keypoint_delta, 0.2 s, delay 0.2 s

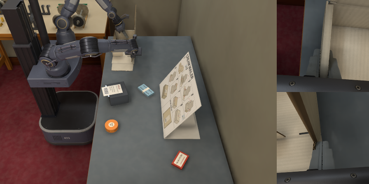R -27 1036 1424, 5 77 64, 100 0 -8, 0. L -90 1065 1718, 47 88 -1, -2 -1 -100, 9. Base. Camera 1873, 0 70 71, 100 0 0

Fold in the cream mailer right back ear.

R437497533539504493545504478 L501503500500500504500500495 B500500500
